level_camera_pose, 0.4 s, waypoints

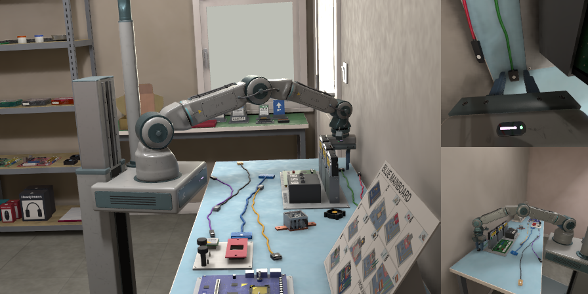R 432 552 2049, 1 100 5, -99 0 17, 38. Base. Camera 571, -1 22 98, 100 5 0
R608638762501600505401500517038 B500500500

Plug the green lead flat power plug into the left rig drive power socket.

R608640762501600505401500516038
